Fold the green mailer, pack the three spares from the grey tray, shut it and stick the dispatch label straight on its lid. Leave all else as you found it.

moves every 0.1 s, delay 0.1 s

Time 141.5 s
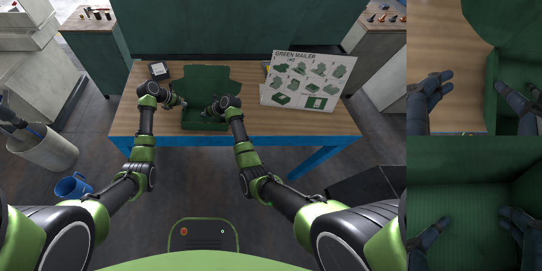C558 R515689401504590542600495501082t500449645i512548647m488549646e547643293 L463672403502590543600500495069t500544645i512457647m488458647e446642296 E500558

L500516499499500501500
Lt500497501
L499504501t500495501
Lt500494501
hold
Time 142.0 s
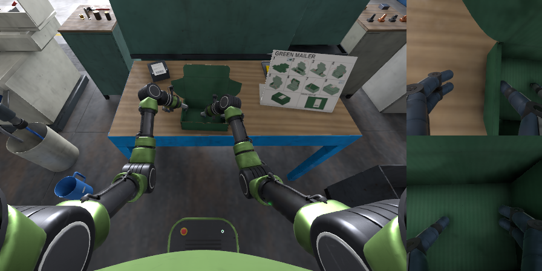C558 R515689401504590542600495501083t500449645i512548647m488549646e547643293 L464677403502590543600500495073t500548646i512457647m488458647e446642295 E500558

Lt500493500
L501499500t500495500i500498500m500497500
L504495500t500494500
R500497498m500500501 L506492500m500498500
R498475499t500501501i500501500 L505490500
R495452499t500500501m500501501 L503489500
R493433500t500499500i500502500m500501500 L501489499t500501500
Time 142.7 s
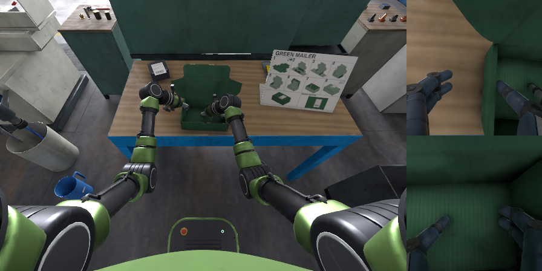C558 R515688400504591541600495501082t500450645i512548647m488549647e547643292 L465675402502591542600500495071t500543646i512456647m488455647e446642295 E500558

R496429496501500498500t500492500i500509500m500508500 L500490498t500503500
R502430492501500497500t500492500m500508500 L500490498
R513436486502499494500m500507500 L500491499
R525444479503499491500 L501491499
R537455471505498488500 L501491499t500501500
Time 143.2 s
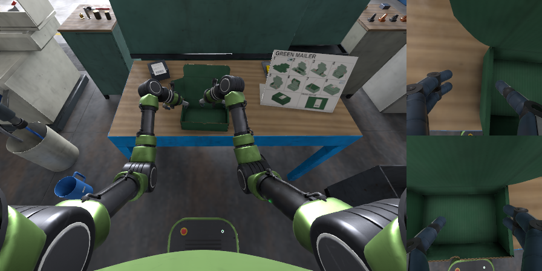C558 R515661399507590543600492501097t500442646i512557647m488557647e546641296 L466671402502590543600500495072t500545646i512456647m488455647e447642295 E500558

R546467465505498486500 L501491499
R553478461506497485500 L500491498t500492500i500509500m500508500
R556487460505497484500 L500491498t500497500i500503500m500503500
R558494459505497484500 L498491496501500499500t500486498i500511499m500511499
R559498459504498484500 L495492492503501499500t500495500i500505500m500505500
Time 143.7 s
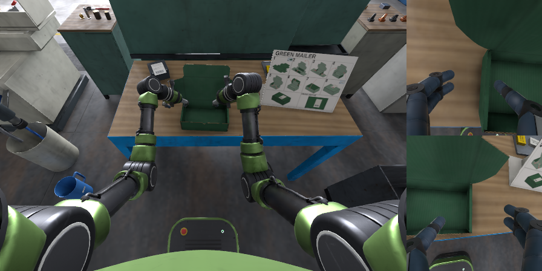C558 R533647385521583551596473503099t500441646i512557647m488558647e550646288 L465667402502590543600500495064t500541646i512460647m488459647e447641296 E500558

R559501459504498483500 L492493488505501499500t500495500i500505500m500505500
R558503459504498483500 L491493485506502498500t500492499i500506499m500506499
R558504459503497484500 L490492485506502498500t500499500i500501500m500502500
R559505459502497484500 L490493485506501498500t500501500
R559506459501497484500 L489493485506501498500i500498501
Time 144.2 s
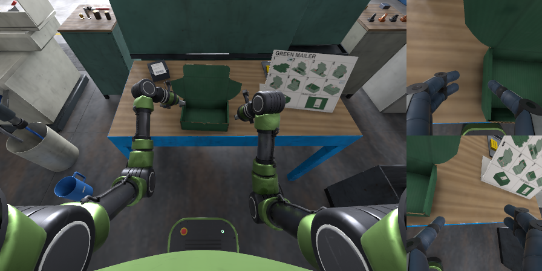C558 R557647369537573557588452505099t500441646i512557647m488558647e555653272 L463664398505588548600498494046t500531645i512468646m488467646e445645291 E500558

R559507459501497484500 L489495485505501499500
R558507459500497485500 L489495484505501499500
R558507459499497485500 L489496485505501499500
R558506460498497485500 L489496485504501498500
R558506460497497485500 L488496485504501498500
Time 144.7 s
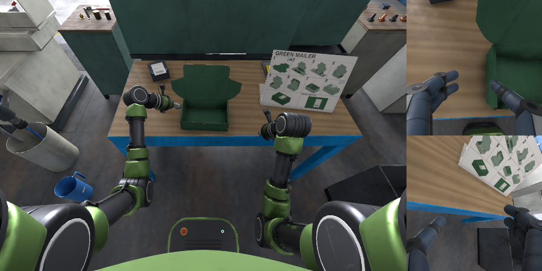C558 R580649355547564560577436508099t500441646i512557647m488558647e558656254 L459662393507584554600497492051t500535645i512466647m488466646e443648283 E500558

R558506460496497485500 L488497485504501499500
R557506460495497486500 L488498485504501499500
R558506459493497486500 L488498485504501499500
R558506459493497487500 L488499485503500498500
R558506459492497487500 L488499485503500499500
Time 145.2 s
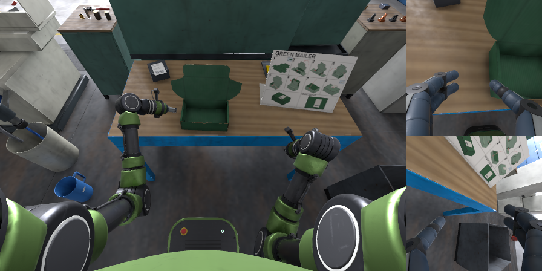C558 R607651337557556560560421516099t500441646i512557647m488558647e556657243 L453661387510580559599495490051t500535645i512466647m488466646e442651277 E500558

R558506460492497487500 L488499486503500499500
R558506460491497487500 L488500485503500499500
R558506460490497487500 L487500485503500499500
R548505466492498490500 L489500488
R530503478495499493500 L494500492501500499500
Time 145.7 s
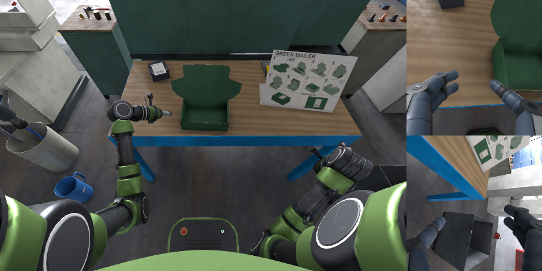C558 R631654321564552557544415528099t500441646i512557647m488558647e553657242 L448661381511577563599494490051t500535645i512466647m488466646e441653270 E500558

hold
hold
hold
R501499499
L500499499
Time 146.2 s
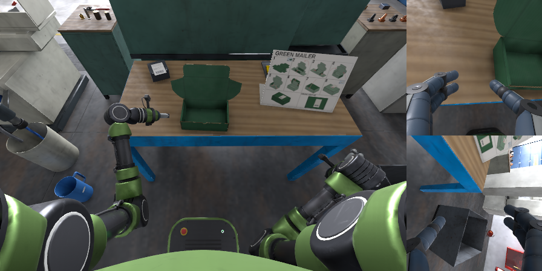C558 R638655316566550556538413533099t500441646i512557647m488558647e553657242 L447661379512576563599493490051t500535645i512466647m488466646e441654268 E500558

hold
L499498498
L498498498
hold
L499499498
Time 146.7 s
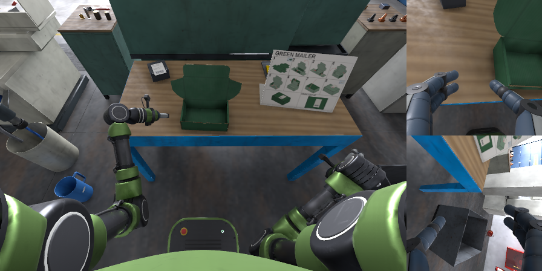C558 R639655316566550556538413532099t500441646i512557647m488558647e553657242 L446661379512576563599493490051t500535645i512466647m488466646e441654268 E500558

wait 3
L500499499
R499496499e501496501 L500496499e500496500
R499491499e501491501 L500490499e500491500
R500484499e501484501 L500484499e500484500
R500478499e501478501 L500477499e500478500
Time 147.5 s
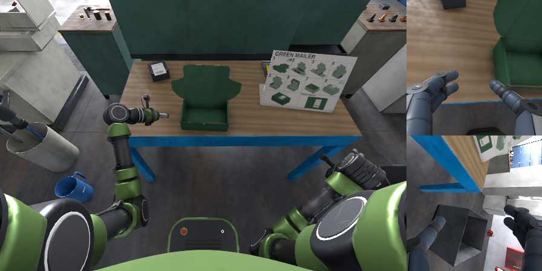C558 R639654316566550556538413532099t500441646i512557647m488558647e553657242 L446660379512576563599493490051t500535645i512466647m488466646e441654268 E500558

R500472499e502475502 L499472499e500474501
R500468499e503473503 L499467499e499473502
R500467499e503473503 L500467499e499472502
R500469499e502473502 L500469499e500472501
R500471499e501473501 L500471499e500473500
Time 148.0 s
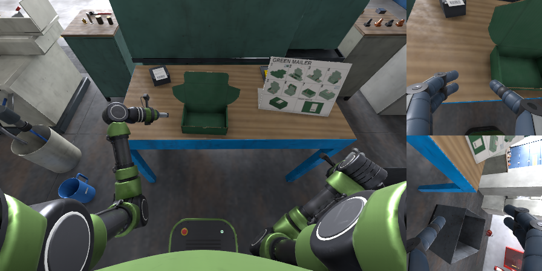C558 R639653316566550556538413532099t500441646i512557647m488558647e554657243 L446659379512576563599493490051t500535645i512466647m488466646e440653269 E500558

R500474499e500473500 L500474499e500473500
R500473499e500473500 L500473499e500473500
R499473499e500473500 L500472499e500473500
R499473499e500473500 L500473499e500473500
R500473499e501473501 L500472499e500473500
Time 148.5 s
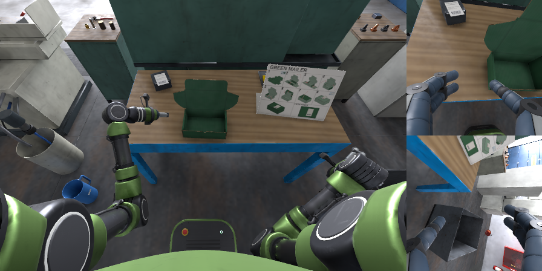C558 R639653316566550556538413532099t500441646i512557647m488558647e554657243 L446659379512576563599493490051t500535645i512466647m488466646e440653269 E500558

R500472499e501473501 L500472499e500473500
R500473499e500473500 L500473499e500473500
R500474498e500473500 L499474499e500473500
R500473498e500473500 L499473499e500473500
R500473499e500473500 L499473499e500473500
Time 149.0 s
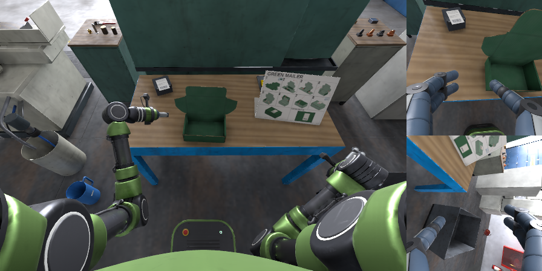C558 R639653316566550556538413532099t500441646i512557647m488558647e554657243 L446659379512576563599493490051t500535645i512466647m488466646e440653269 E500558

R499472499e501473501 L500472499e500473500
R499473499e501473501 L500472499e500473500
R500473499e501473500 L500473499e500473500
R500475499e499473500 L500475499e500473499
R500479499e498473498 L500479499e501474497
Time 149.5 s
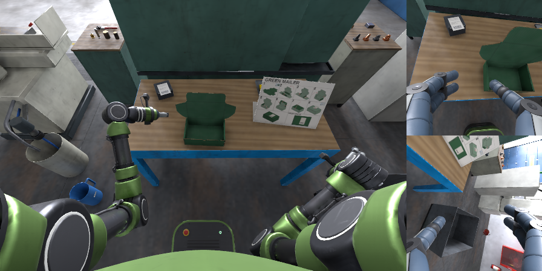C558 R639653316566550556538413532099t500441646i512557647m488558647e554657243 L446659379512576563599493490051t500535645i512466647m488466646e440653269 E500558

R500485498e498479498 L500485499e501480497
hold
hold
R499498499
L500498499
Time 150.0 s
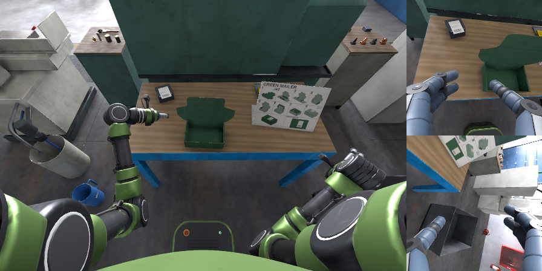C558 R639655316566550556538414532099t500441646i512557647m488558647e553657242 L446661379512576563599493490051t500535645i512466647m488466646e441654268 E500558

hold
hold
hold
B501499502
R500499499 B503494506
B506488511
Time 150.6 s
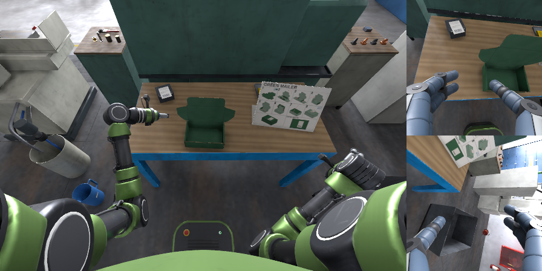C558 R639654316566550556538413532099t500441646i512557647m488558647e553657242 L447660379512576563599493490051t500535645i512466647m488466646e441654269 E500558

B509481516
B512475522
B516469528
B519463533
B521458538
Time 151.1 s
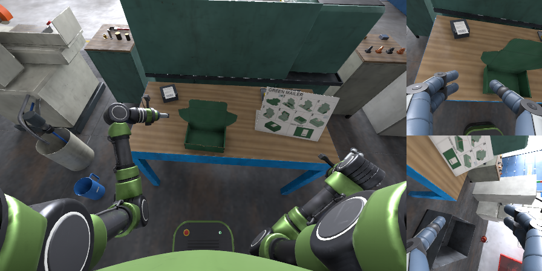C558 R639654316566550556538413532099t500441646i512557647m488558647e552657241 L447660379512576563599493490051t500535645i512466647m488466646e440654269 E500558

B523454542
B526451546
B528447549
B530443552
B532441554
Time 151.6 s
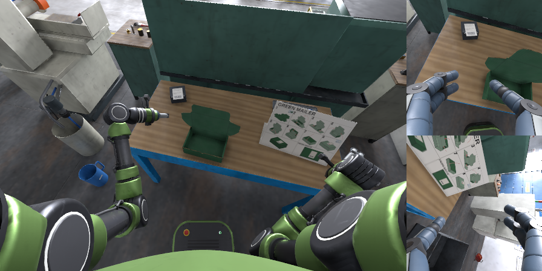C558 R639654316566550556538413532099t500441646i512557647m488558647e551657240 L447660379512576563599493490051t500535645i512466647m488466646e439654269 E500558

B533439556
B533438557
B534437558
B534437558
B533438558
